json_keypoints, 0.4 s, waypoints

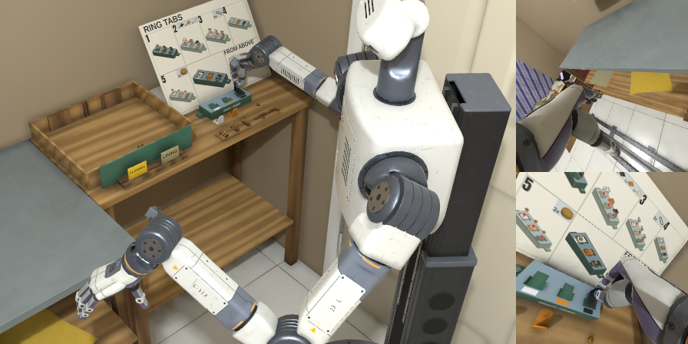R 331 -805 843, 10 -15 -98, 52 -84 18, 0, tips 15 40 124, 17 51 125, 7 45 62, -10 43 56, -22 42 51. L 602 167 911, 0 0 -100, -100 0 0, 96, tips 15 12 123, 21 -106 124, 4 -106 125, -13 -107 122, -28 -104 102. Camera 375 1083 1978, -5 -78 -62, -100 5 2
{"right": {"points": [318.6, -787.6, 961.5, 325.7, -796.7, 841.6, 336.1, -813.4, 845.2], "thumb": [15.2, 39.6, 124.4], "index": [17.3, 50.6, 125.3], "middle": [6.6, 45.0, 62.4], "ring": [-9.7, 43.3, 55.7], "little": [-22.0, 42.2, 50.7]}, "left": {"points": [602.3, 166.7, 1031.1, 544.3, 166.7, 911.1, 660.3, 166.8, 911.1], "thumb": [15.0, 12.0, 123.1], "index": [21.1, -105.6, 124.2], "middle": [4.0, -106.2, 125.3], "ring": [-12.6, -106.9, 121.5], "little": [-28.2, -104.4, 102.2]}}

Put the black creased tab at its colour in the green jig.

{"right": {"points": [318.8, -785.5, 952.3, 326.2, -797.2, 832.7, 335.9, -814.3, 836.6], "thumb": [16.1, 48.1, 121.3], "index": [18.6, 42.3, 122.4], "middle": [6.7, 44.6, 62.6], "ring": [-9.9, 42.6, 56.0], "little": [-21.4, 41.4, 51.4]}, "left": {"points": [602.3, 166.7, 1031.1, 544.3, 166.7, 911.2, 660.3, 166.8, 911.1]}}
